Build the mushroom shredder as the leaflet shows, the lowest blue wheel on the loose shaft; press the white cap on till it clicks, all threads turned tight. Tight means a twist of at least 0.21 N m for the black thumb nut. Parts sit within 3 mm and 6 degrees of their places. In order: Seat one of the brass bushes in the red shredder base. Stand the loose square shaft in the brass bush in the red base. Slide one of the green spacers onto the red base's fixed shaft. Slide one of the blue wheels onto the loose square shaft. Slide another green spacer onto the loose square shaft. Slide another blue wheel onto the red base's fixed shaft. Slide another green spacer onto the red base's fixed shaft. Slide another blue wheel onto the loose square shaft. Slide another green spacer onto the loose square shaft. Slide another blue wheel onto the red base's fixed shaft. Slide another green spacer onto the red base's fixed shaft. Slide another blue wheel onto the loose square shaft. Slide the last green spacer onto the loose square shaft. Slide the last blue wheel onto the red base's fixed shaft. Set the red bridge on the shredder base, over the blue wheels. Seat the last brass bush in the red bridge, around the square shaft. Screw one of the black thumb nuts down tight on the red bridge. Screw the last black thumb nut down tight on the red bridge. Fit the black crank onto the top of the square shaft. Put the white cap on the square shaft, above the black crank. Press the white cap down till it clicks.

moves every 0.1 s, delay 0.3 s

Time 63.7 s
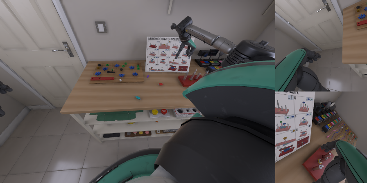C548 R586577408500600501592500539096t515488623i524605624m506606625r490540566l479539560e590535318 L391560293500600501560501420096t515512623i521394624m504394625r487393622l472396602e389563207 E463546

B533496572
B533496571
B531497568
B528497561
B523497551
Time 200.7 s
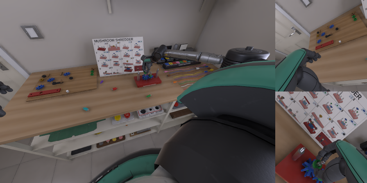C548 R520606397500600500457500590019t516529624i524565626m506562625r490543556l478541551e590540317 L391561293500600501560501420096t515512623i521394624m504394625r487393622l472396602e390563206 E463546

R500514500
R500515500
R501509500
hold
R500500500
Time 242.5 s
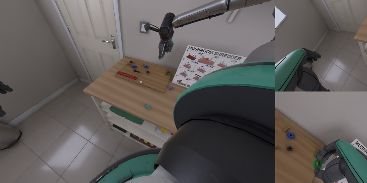C548 R541572393500600500543500590019t515530624i524565626m506563625r490543556l478542551e579493312 L391560293500600501560500420096t515512623i521394624m504394625r487393622l472396602e389563205 E463546

B460494424
B460494425
B462494428
B465494433
B469494441
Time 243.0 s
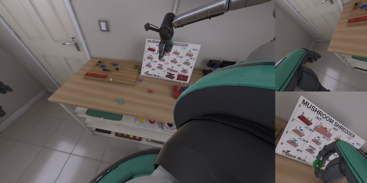C548 R541573393500600500543500590019t515530624i524565626m506563625r490543556l478542551e579493312 L391560293500600500560500420096t515512623i521394624m504394625r487393622l472396602e388563204 E463546

B474495451
B480496461
B486497473
R497500501500500499500 B493498485
hold
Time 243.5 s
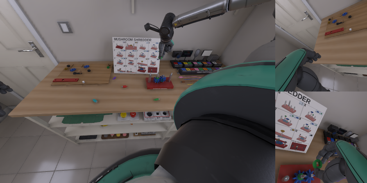C548 R541572393499600500543500590019t515530624i524565626m506563625r490543556l478542551e580493311 L391560293500600501560501420096t515512623i521394624m504394625r487393622l472396602e388563206 E463546

hold
hold
hold
hold
hold
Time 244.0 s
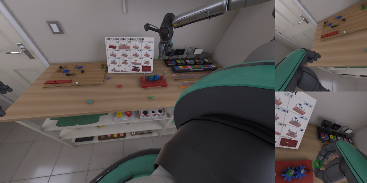C548 R541572393500600500543500590019t515530624i524565626m506563625r490543556l478542551e583493309 L391561293500600501560500420096t515512623i521394624m504394625r487393622l472396602e390563206 E463546

hold
hold
hold
R501512500
R502526500
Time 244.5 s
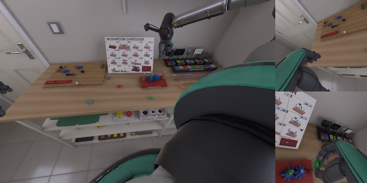C548 R541572393500600500543500590019t515530624i524565626m506563625r490543556l478542551e582493309 L391560293500600501560501420096t515512623i521394624m504394625r487393622l472396602e389563206 E463546

R503537500
R503541501t500506499
R502536501
R501526500
R501513499
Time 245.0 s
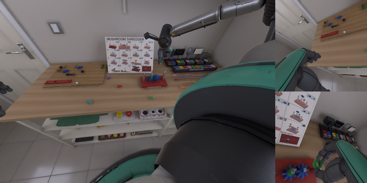C548 R542584393500600500543500590019t515530624i524565626m506563625r490543556l478542551e582496312 L391560293500600501560501420096t515512623i521394624m504394625r487393622l472396602e389563206 E463546

hold
hold
hold
R499506500500502500500
R498512500501504500500
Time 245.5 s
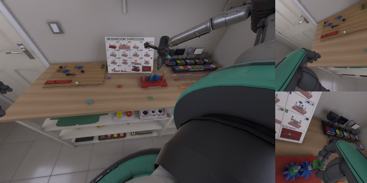C548 R542594393500600500543500590019t514530624i524565626m506563625r490543556l478542551e580501316 L391560293500600501560501420096t515512623i521394624m504394625r487393622l472396602e390563206 E463546

R499516500501504499500t502506498
R500517499
R500516500
R500514500
R500510500
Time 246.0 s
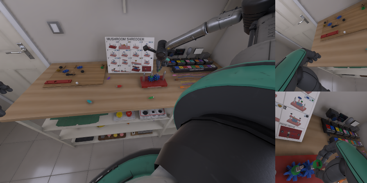C548 R542599393501600500547499588019t515530624i524565626m506563625r490543556l478542551e578502318 L391560293500600501560501420096t515512623i521394624m504394625r487393622l472396602e390563206 E463546

R500507500
hold
R500501499
hold
hold
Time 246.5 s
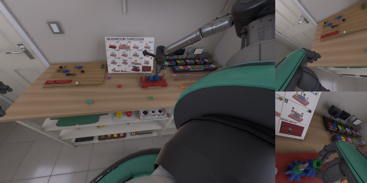C548 R542605393501600500547499588019t515530624i524565626m506563625r490543556l478542551e576505320 L391560293500600501560501420096t515512623i521394624m504394625r487393622l472396602e390563206 E463546

R501501500
R501502500501499500500
R501503500502498500500
R501504500502498500500
R500508500
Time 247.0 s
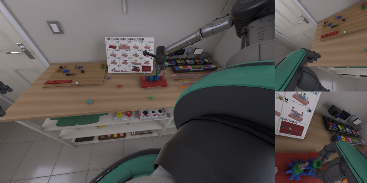C548 R542606393500600501547499588019t515529624i524565626m506563625r490543556l478542551e576505321 L391560293500600501560501420096t515512623i521394624m504394625r487393622l472396602e390563206 E463546

R500511500
R501507501
hold
hold
R500499500t501506499i499497499
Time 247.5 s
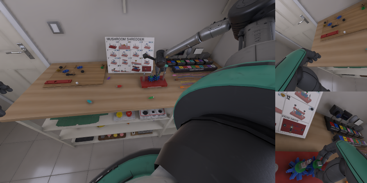C548 R542610393500600502545498589019t515529624i524565626m506562625r490543556l478542551e576507321 L391560293500600501560501420096t515512623i521394624m504394625r487393622l472396602e390563206 E463546

R500498500t500502500i500499500
R500497500t500499500i500501500m500501500
R500495500t500499500i500501500m500502500
R500489500t500498500i500502500m500503500
R500480500499500501500t500498500i500503500m500503500
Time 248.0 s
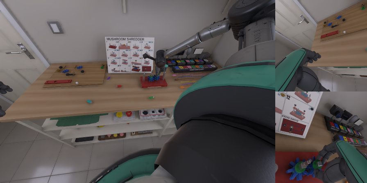C548 R542609393500600502545498589020t515528624i524565626m506562624r490543556l478542551e576507321 L391560293500600501560501420096t515512623i521394624m504394625r487393622l472396602e390563206 E463546

R500468501t500494500i500507500m500507500r500499501l500499501
R500459503498500500500t500489500i500511500m500512501r500498504
R499458512t500484501i500515500m500517501l501498505
R499463523499500500500t500487500i500512499m500514500r500499507l501499504
R499468532t500493500i500507500l501498504
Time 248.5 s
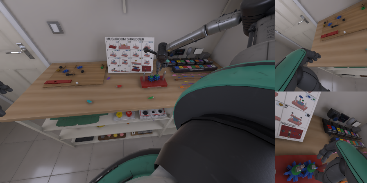C548 R542598393499600502545499589031t515523624i524571626m506569625r490542557l478541551e579503318 L391560293500600501560500420096t515512623i521394624m504394625r487393622l472396602e390563206 E463546

R500473535r500500504l501499503
R500478531r500500502
R500483523r500500502l500500502
R500490512
R500497504500500501500
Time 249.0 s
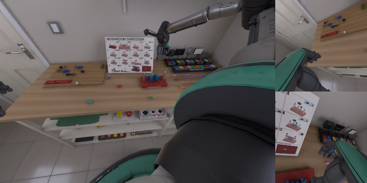C548 R542581408500600500545500589061t515509624i524585626m506585625r490540565l479538557e575499318 L391560293500600501560501420096t515512623i521394624m504394625r487393622l472396602e390563206 E463546

Rl500501501
hold
hold
B502500505
B507501515
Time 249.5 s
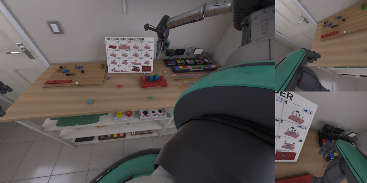C548 R542577413499600500545500589061t515509624i524585626m506585625r490540566l479539559e572500320 L391560293500600501560501420096t515512623i521394624m504394625r487393622l472396602e389563206 E463546

B512502526
B517503536
B522504546
R498500501 B526504555
B528505562
B531506568
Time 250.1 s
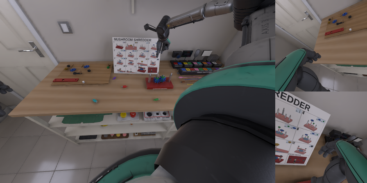C548 R541577413499600500545500589061t515509624i524585626m506585625r490540566l479539560e571500321 L391560293500600501560501420096t515512623i521394624m504394625r487393622l472396602e389563207 E463546

B534507573
B535507576
B536507578
B537507579
B536507579
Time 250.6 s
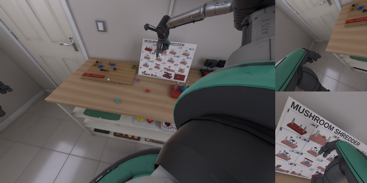C548 R542577413499600500545500589061t515509624i524585626m506585625r490540566l479539560e572500320 L391560293500600501560501420096t515512623i521394624m504394625r487393622l472396602e389563206 E463546

B535507576
B533507572
B530506566
B527505560
B524504552
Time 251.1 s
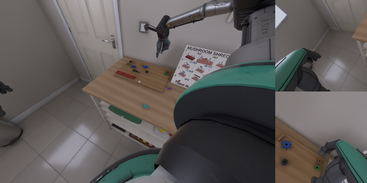C548 R542577413499600500545501589061t515509624i524585626m506585625r490540566l479539560e572500320 L391560293500600501560500420096t515512623i521394624m504394625r487393622l472396602e390563206 E463546

B520503543
B515502533
B511502523
B506501512
hold
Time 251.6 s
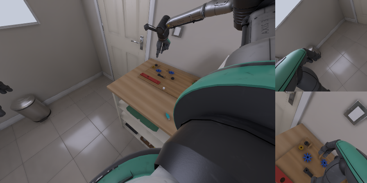C548 R542577413499600500545500589061t515509624i524585626m506585625r490540566l479539560e572500320 L391561293500600501560500420096t515512623i521394624m504394625r487393622l472396602e390563206 E463546

hold
hold
hold
hold
hold
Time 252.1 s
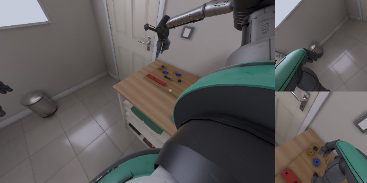C548 R542577413499600500545500589061t515509624i524585626m506585625r490540566l479539560e572500320 L391560293500600501560500420096t515512623i521394624m504394625r487393622l472396602e390563206 E463546

hold
hold
hold
R512500507500499500500
R524500516500497500500
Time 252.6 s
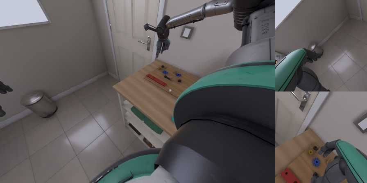C548 R542577413499600500545500589061t515509624i524585626m506585625r490540566l479539560e572500320 L391561293500600501560500420096t515512623i521394624m504394625r487393622l472396602e390563206 E463546

R535501522500496500500
R543500524500496500500
R548500523500495500500
R549499520501495499500
R550498514501495499500
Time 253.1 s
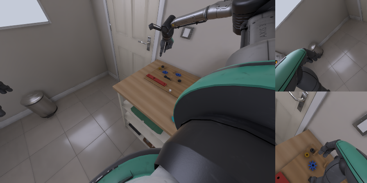C548 R551577419499600500542501591061t515509624i524585626m506585625r490540566l479539560e575504321 L391560293500600501560501420096t515512623i521394624m504394625r487393622l472396602e390563206 E463546

R551496506501494500500
R550494494501494500500
R546495483500494500500
R533500482500495500500
R521506485500497500500e524521485
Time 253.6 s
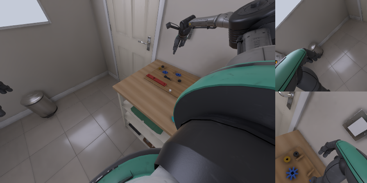C548 R577576428500600499533501595061t515509624i524585626m506585625r490540566l479539560e581513321 L391560293500600501560500420096t515512623i521394624m504394625r487393622l472396602e390563206 E463546

R515509488500498499500e521532487
R511510489499497499500e516542489
R511516490499497500500e511545491
R511533492
R510547494
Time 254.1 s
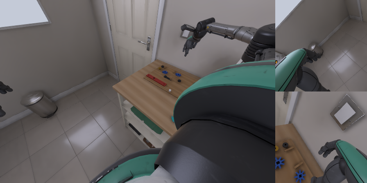C548 R594576420500600500525500597061t515509624i524585626m506585625r490540566l479539560e596525312 L391560293500600501560501420096t515512623i521394624m504394625r487393622l472396602e389563206 E463546

R503550498
R500551500e496511502
R499550501e492524503
R498547501e489532503
R498537500
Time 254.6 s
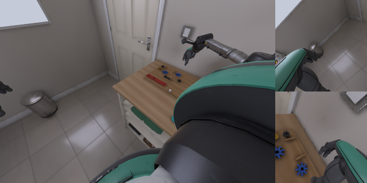C548 R599595417500600499523501597061t515509624i524585626m506585625r490540566l479539560e599540309 L391560293500600501560501420096t515512623i521394624m504394625r487393622l472396602e389563206 E463546

R499525499
R500511499
R500502500
hold
hold
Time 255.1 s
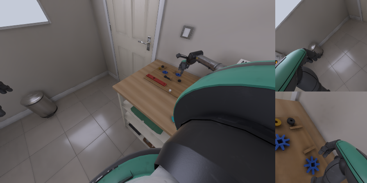C548 R599617417499600500523500597061t515509624i524585626m506585625r490540566l479539560e594552310 L391560293500600501560501420096t515512623i521394624m504394625r487393622l472396602e389563206 E463546

R501500500
R501502501
R500504502
R500505503
R501505503
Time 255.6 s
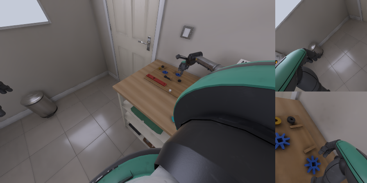C548 R599618417500600500523500597061t515509624i524585626m506585625r490540566l479539560e594553310 L391560293500600501560501420096t515512623i521394624m504394625r487393622l472396602e390563206 E463546

R500505502
R501504502
R501504502500500499500
R500505502
R500505501
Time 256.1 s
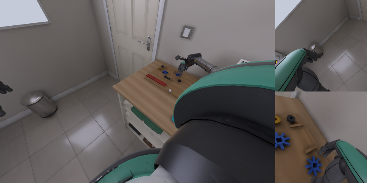C548 R599620419500600500523500597061t515509624i524585626m506585625r490540566l479539560e591556312 L391560293500600501560501420096t515512623i521394624m504394625r487393622l472396602e390563206 E463546

R500505500
R500505500
R500505500
R500505500
R500505500
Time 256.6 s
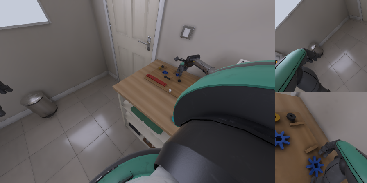C548 R600623419500600500523500597061t515509624i524585626m506585625r490540566l479539560e589557313 L391560293500600501560501420096t515512623i521394624m504394625r487393622l472396602e390563206 E463546

R500500500
Rm501501501
hold
hold
hold
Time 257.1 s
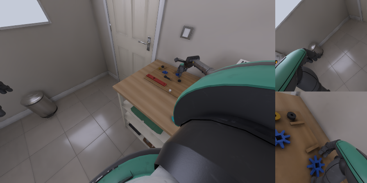C548 R600624420501600500523499597061t515509624i524585626m506585625r490540566l479539560e588558313 L391560293500600501560501420096t515512623i521394624m504394625r487393622l472396602e390563207 E463546

hold
R500501500m500501500
R500502500
R499503500
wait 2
R500502499t500506500i500495500m500495501
Rt500511500i500490500m500489501
R500502499500500500500t500512500i500489500m500488500
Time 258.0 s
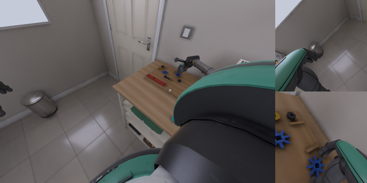C548 R600624420501600501523499597061t515509624i524585626m506585625r490540566l479539560e588558314 L391560293500600501560501420096t515512623i521394624m504394625r487393622l472396602e390563207 E463546

Rt500511500i500488500m500488500
Rt500510500m500488500
Rt500503500i500493500m500495500
Rt500496499i499494499m500495499
Rt500503499i499495499m500500499r500500499l500500499
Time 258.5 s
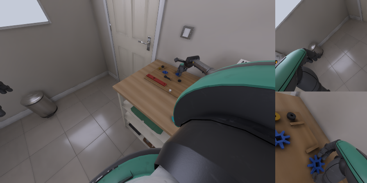C548 R600624420501600501523499597039t515519625i524573626m506574625r490540566l479539560e589558313 L391560293500600501560501420096t515512623i521394624m504394625r487393622l472396602e390563206 E463546

R500501499t501505499i499496499r500500497l500500498
R500489499m500501500l500500497
R498475500499500501500m500499500r500500497
R488464500499501501500
R477461497
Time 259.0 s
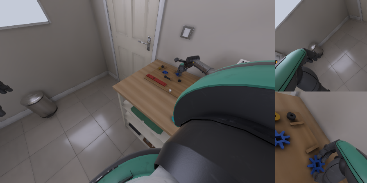C548 R599624419501600501523499597032t515521624i524569626m506567625r490540565l478539559e589558313 L391560293500600501560501420096t515512623i521394624m504394625r487393622l472396602e390563206 E463546

R466464496499502500500
R459469496499503500500
R457472497499503500500
R457472497500503500500
R456472496500502501500e492507506
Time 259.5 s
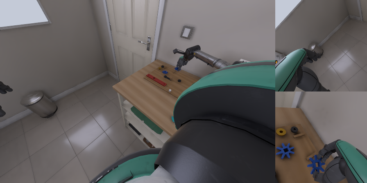C548 R590607418500600500525500597031t515521624i524569626m506567625r490540562l478539556e594548311 L391560293500600501560501420096t515512623i521394624m504394625r487393622l472396602e389563206 E463546

R456472496499502501500
R456473496499503500500
R456472496
R456473496499502500500
R457473496499502500500
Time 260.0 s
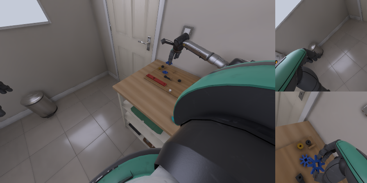C548 R566592416500600500531500595031t515521624i524569626m506567625r490540562l478539556e591549314 L391560293500600501560501420096t515512623i521394624m504394625r487393622l472396602e389563206 E463546

R463477496500502500500
R472482497500502500500
R485490498
hold
Rt499504500
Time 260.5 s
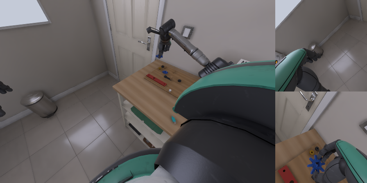C548 R544578414500600500536500593031t515521624i524569626m506567625r490540562l478539556e579552322 L391560293500600501560501420096t515512623i521394624m504394625r487393622l472396602e390563206 E463546

hold
R500500500
B498500495
Rt501505499i500495499m500499500 B494500485
B489500473
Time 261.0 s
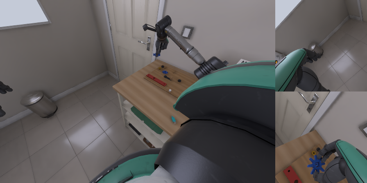C548 R540576414500600500536500593031t514521625i524569626m506567625r490540562l478539556e576553323 L391560293500600501560501420096t515512623i521394624m504394625r487393622l472396602e389563206 E463546

B484500463
B480500454
B477501446
B474501438
B472501432
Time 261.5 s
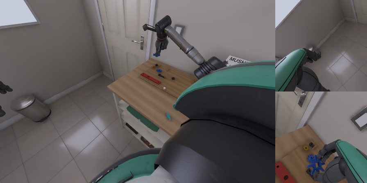C548 R540576414500600499536501593031t514522624i525568626m506567625r490540562l478539556e577553323 L391561293500600500560500420096t515512623i521394624m504394625r487393622l472396602e390563206 E463546

B470502427
B468502424
B467502421
B467502421
Rt502505499i499496499m500498499 B468502422
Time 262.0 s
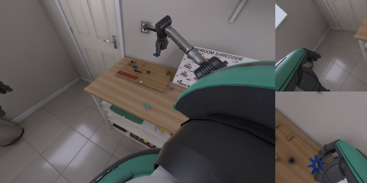C548 R540576414500600499536501593031t514522624i525568626m506567625r490540562l478539556e576553323 L391560293500600500560500420096t515512623i521394624m504394625r487393622l472396602e390563206 E463546

B469501425
B470501429
B472501435
B476501442
B479501450
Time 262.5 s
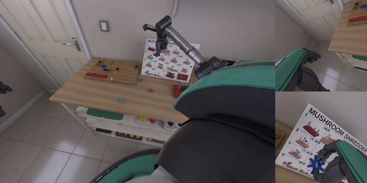C548 R540576414500600500536501593030t515522624i524568626m506566625r490540562l478539556e576553323 L391560293500600501560501420096t515512623i521394624m504394625r487393622l472396602e389563206 E463546

B483501458
B487500468
B492500479
Rt500504500m500500501 B496500490
Rm500501501
